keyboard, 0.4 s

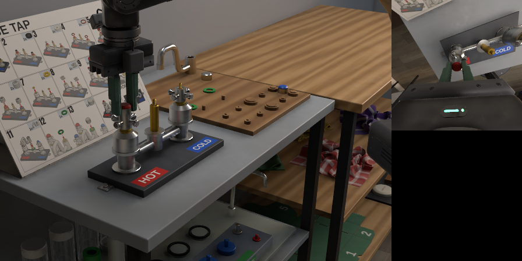R -129 399 1028, 0 100 0, 74 0 67, 24. Base. Camera 546, 1 40 92, 100 -1 0

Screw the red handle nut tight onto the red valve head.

> f1 e51 x24
